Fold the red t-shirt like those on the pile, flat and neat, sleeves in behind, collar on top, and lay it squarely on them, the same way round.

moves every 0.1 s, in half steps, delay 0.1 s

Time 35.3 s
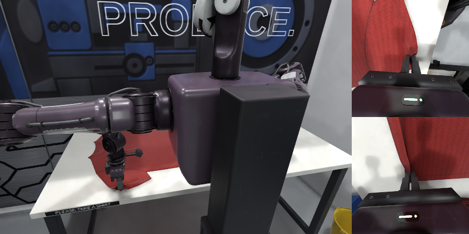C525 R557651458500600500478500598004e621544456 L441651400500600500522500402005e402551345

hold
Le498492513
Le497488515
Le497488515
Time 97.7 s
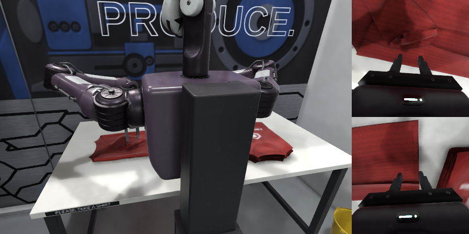C525 R544637510500600500598500522044e596543464 L440634469500600499593500536042e395540416

L468502547501492502500e520496524
R501498497 L471502547500492500500e521502525
L474506544500494500497e521506525
L476508540501494502500
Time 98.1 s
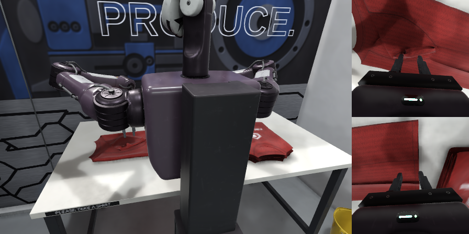C525 R544637510500600500598500522044e596543464 L433635480500600500591500541038e398540420

L476510536501494502500
L480510531502494499500
L486508524502496499500
L491504512
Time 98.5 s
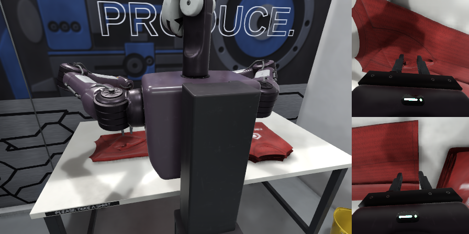C525 R544637510500600500598500522044e596543464 L428637489500600500589500546035e402542424

L496500502
hold
hold
L500502496
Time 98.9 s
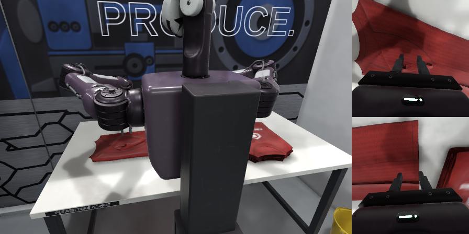C525 R544637510500600500598500522044e596543464 L426638491500600500589500546035e403542425

L502506495500498500504
L501510493
L501512493500498500507
L502514492
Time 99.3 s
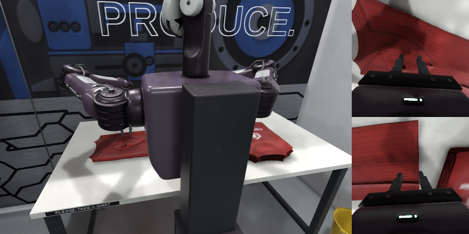C525 R544637510500600500598500522044e596543464 L427639490500600500588500547035e402543425

L502514492500498500503
L502516492
L502516492500498500503
L501514493
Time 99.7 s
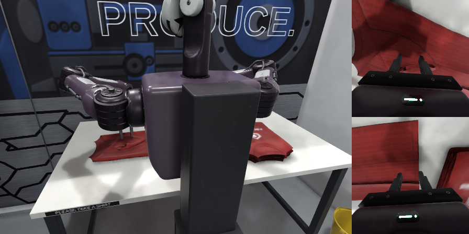C525 R544637510500600500598500522044e596543464 L427643489500600500588500548045e402545424

L501512493
L501510493502498499500
L501508493
L504504491
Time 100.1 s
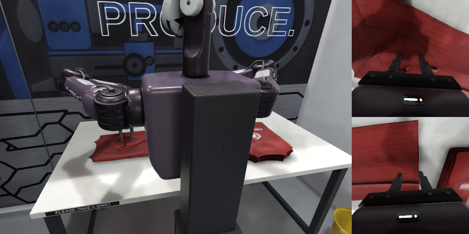C525 R544637510500600500598500522044e596543464 L427646488500600500587500549048e401547424

L508500489
L509498488
L509498488
L510498485500502500500
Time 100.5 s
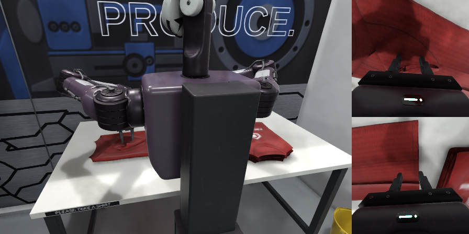C525 R544637510500600500598500522044e596543464 L428647486500600500587500550048e400547423

L510498485e504492503
L512498484e504492503
L512498484500502500500e505500504
L511500483e501504502
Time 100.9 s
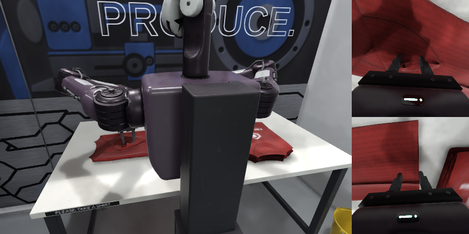C525 R544637510500600500598500522044e596543464 L431647483500600500587500549048e400546422

L513500482500502500500
L513500482
L513500482500502500500
L515500481
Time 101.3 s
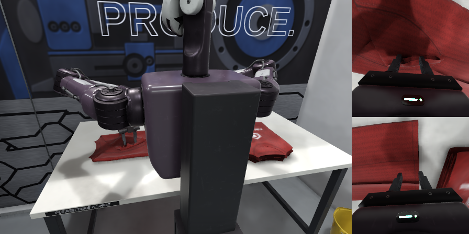C525 R544637510500600500598500522044e596542464 L433647480500600500588500547048e399546421

L515498481500502500500
L515498481
L515500481500502500500
L515500481500504500500
